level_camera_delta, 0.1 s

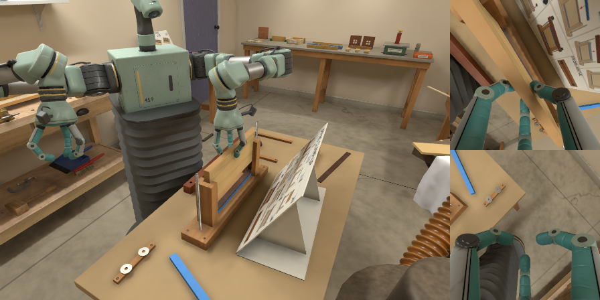R -420 384 618, 5 95 -30, -96 13 24, 40, tips 0 -28 132, 24 14 133, -24 14 133. L 20 451 770, 8 100 -4, 86 -9 -50, 25, tips 0 18 150, 19 -11 147, -19 -11 147. Base. Camera 651, 0 50 87, 100 0 0

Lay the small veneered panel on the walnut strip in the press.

R500500500500500500501t500500500i500500500m500500500 L500532501500500500485t500482492i493513495m507513495 B500500500
